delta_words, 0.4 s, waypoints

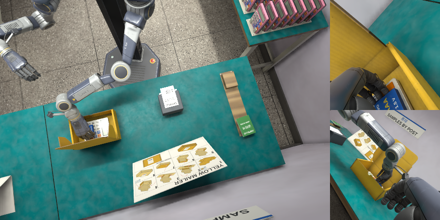R -677 991 394, 31 90 -29, 65 -43 -63, 45, tips 15 17 125, 21 77 125, 4 77 125, -12 78 122, -27 80 110. L -435 1116 106, 12 99 2, -23 1 97, 49, tips 16 -13 125, 21 -77 126, 4 -77 125, -12 -72 121, -27 -73 109. Base. Camera 1937, 0 98 19, 100 0 0

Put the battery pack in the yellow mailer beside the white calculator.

R down 1t500500500i500500500m500500500r500500500l500501500 L down 1 tipaway 0 open 9t500503500i500494500m500495500r500488500l500488500 B500500500
